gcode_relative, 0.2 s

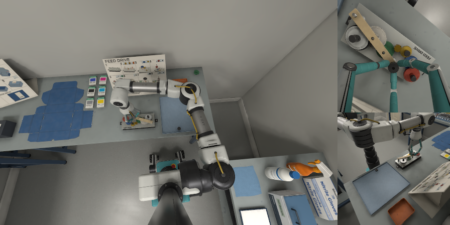R 454 202 879, 0 0 -100, -5 100 0, 20, tips 0 -17 199, 14 8 200, -14 8 199. Base. Camera 109 -9 1788, 36 -4 -93, -12 -99 0

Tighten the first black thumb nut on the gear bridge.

G91 G1 X0.0 Y0.0 Z0.0 A-0.1 B-0.4 C11.0 S7.2
M100 (thumb) 0.0 -8.6 2.6
M100 (index) 13.1 6.0 5.0
M100 (middle) -12.0 6.7 5.0
